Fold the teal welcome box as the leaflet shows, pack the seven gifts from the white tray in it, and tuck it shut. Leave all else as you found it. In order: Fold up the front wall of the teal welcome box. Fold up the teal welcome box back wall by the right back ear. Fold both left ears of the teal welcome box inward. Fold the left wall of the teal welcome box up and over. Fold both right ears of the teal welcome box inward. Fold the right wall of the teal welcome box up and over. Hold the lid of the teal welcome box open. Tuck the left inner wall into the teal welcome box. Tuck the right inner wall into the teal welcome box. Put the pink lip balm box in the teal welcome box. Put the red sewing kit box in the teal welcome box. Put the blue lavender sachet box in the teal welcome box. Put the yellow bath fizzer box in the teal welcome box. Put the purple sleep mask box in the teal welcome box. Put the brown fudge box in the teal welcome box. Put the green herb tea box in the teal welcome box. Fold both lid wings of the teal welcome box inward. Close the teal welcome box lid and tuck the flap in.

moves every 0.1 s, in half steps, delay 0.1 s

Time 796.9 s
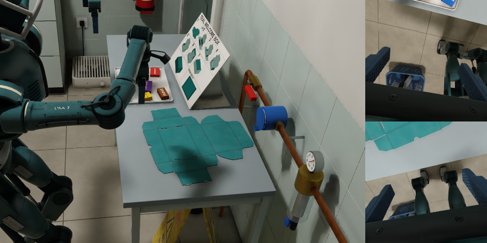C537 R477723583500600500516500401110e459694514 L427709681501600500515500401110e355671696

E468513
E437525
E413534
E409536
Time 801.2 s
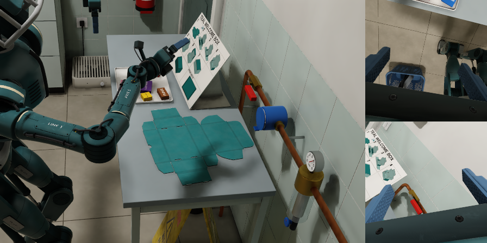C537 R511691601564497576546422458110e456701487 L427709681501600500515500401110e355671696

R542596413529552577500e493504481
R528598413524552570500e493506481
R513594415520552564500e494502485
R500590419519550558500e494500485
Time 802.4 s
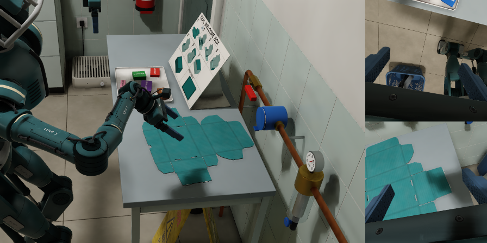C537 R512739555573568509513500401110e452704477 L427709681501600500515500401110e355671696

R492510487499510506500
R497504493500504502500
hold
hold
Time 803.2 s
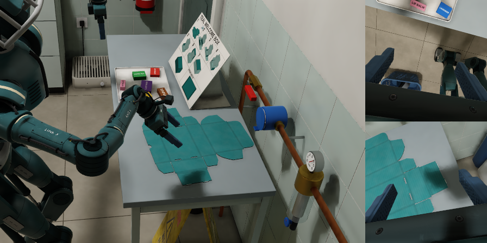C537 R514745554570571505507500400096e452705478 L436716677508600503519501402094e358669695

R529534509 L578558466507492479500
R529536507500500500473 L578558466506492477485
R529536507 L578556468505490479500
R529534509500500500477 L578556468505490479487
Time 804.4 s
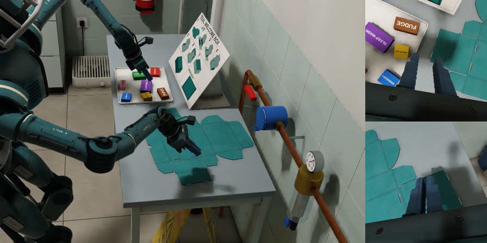C537 R533767559570571505507500400000e456716492 L487753655547585522538503408022e406666680

R516520504 L576552467507492479500e573560463
L552536480504494484500e543554482
L522514491e514528498
hold
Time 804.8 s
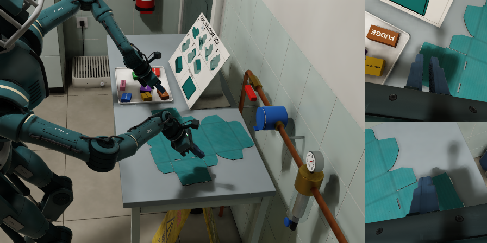C537 R536771559570571505507500400000e456718495 L500763650556578528543502410011e421677673

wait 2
R502500500
hold
L500498502
L501494508502500498500
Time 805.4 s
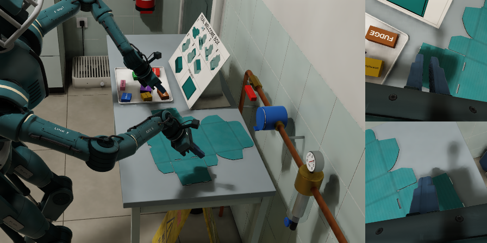C537 R536771559570571505507500400000e456718495 L500763650556578528543501410011e421677673

L499486518504498499500
L497476532504498499500
L493466543507496497500
L489458555509494497500
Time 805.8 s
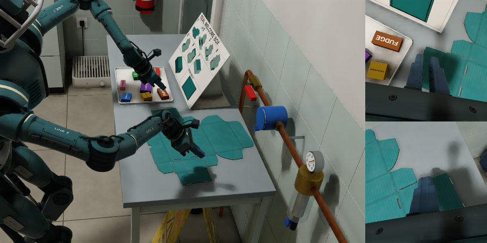C537 R536771559570571505507500400000e456718495 L500759654557577530544503410011e419676675

L486450565510494498500
L481444572513494496500
L476438579513492496500
L467434582511490496500
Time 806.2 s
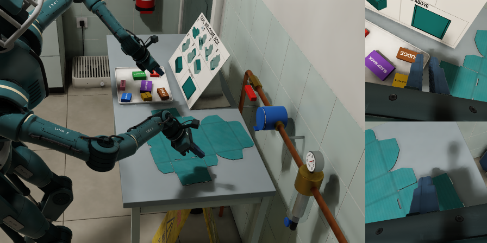C537 R536771559570571505507500400000e456718495 L497749667557572538548508413011e410671680

L459434583510490498500
L451438579510490498500
L446440577509490497500
L440446572506490499500e419498528
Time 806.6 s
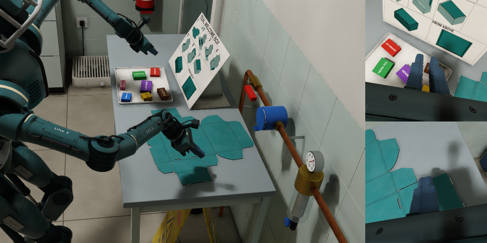C537 R536771559570571505507500400000e456718495 L488734685556568548554514417011e395667688

L435454567504488499500e419504526
L434464561502488498500e421518526
L437474557500488498500e425530525
L440484549498488498500e432540522
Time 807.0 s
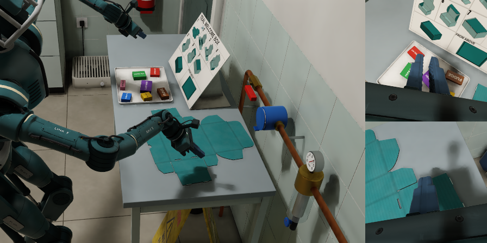C537 R536771559570571505507500400000e456717495 L474724700553565554561515422011e376669695

L443492540498488498500e438546519
L449500529496488497500e449552516
L459508516492492497500e457558514
L469512501492496497500e468562511
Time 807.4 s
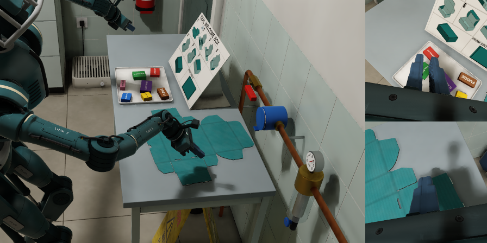C537 R536771559570571505507500400000e456718495 L461722709550565557567512427011e362680699

L479516489492498497500e482568509
L489516478492502499500e495568507
L501514470492506499500e501562504
Re500502500 L508510459492508497500e512558502
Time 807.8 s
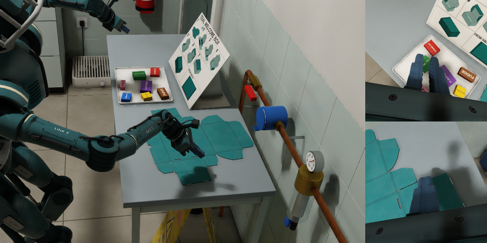C537 R536771559570571505507500400000e456718495 L456725707551568553568506427011e357695701

L513508453492510497500
L523498445495514495500e531556499
L523498443496516497500e535550497
L525492445499516496500e533540497
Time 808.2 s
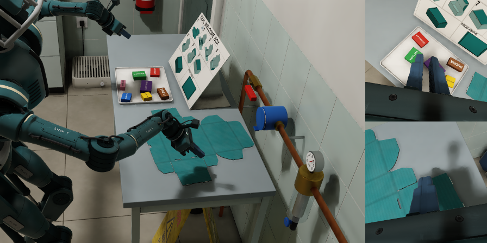C537 R536771559570571505507500400000e456718495 L459727697556569545562500422011e362707702

L525488445499516496500e539532494
L522486449501514496500e535524495
L520486452501514496500e535516493
L517486458503512496500e531516495
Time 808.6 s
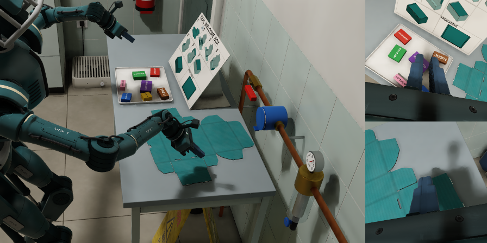C537 R536771559570571505507500400000e456718495 L464725685563568538553498415011e370714701

L514486464502510498500e527512496
L511488469502508498500
L510490477500508498500
L506494487
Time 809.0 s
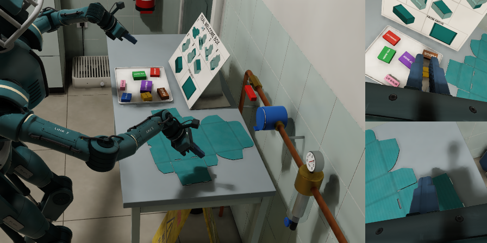C537 R536771559570571505507500400000e456718495 L468722677567566534546499411011e376717699

L503496494500502498500
hold
hold
L523528483500498502489
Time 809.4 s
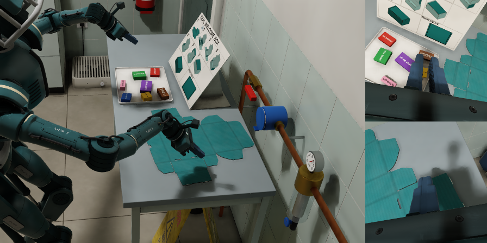C537 R536771559570571505507500400000e456718495 L468721675569565532543499410011e377718699

L548556467
L559566459500500502500
L555566460500498502500
L553564460500498502500
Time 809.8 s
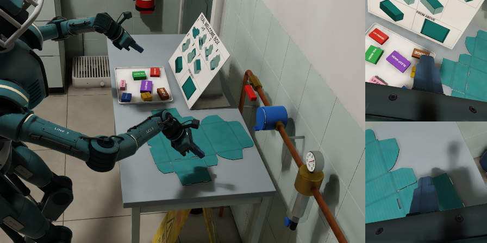C537 R536771559570571505507500400000e456718495 L477730669567566532544499410000e387726694

L555566460499498504500
L557564460e546532463
L557564460498500502500
L555564460498500502500
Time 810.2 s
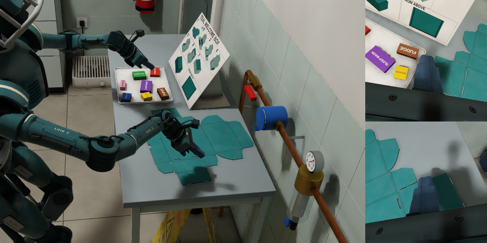C537 R536771559570571505507500400000e456718495 L489745661565568533546500411000e398734686

L555566458498498502500
L555566460500498502500
L557566460500500502500
L557566460500500502500
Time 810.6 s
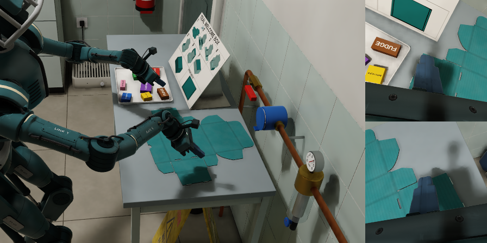C537 R536771559570571505507500400000e456718495 L501759652563570534547500412000e407741675

L550560463500498502500
L532536477
L511510494498500500500
hold
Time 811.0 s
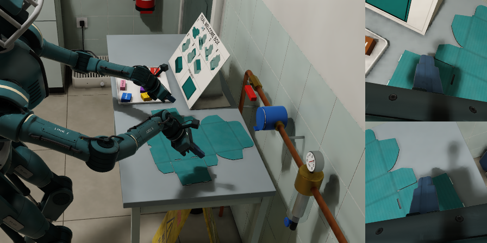C537 R536771559570571505507500400000e456718495 L511771645562571534548501412000e414745665

hold
R523526508 L523526508
R545550513500500498500 L546550515e519498479
R548560516 L550560514
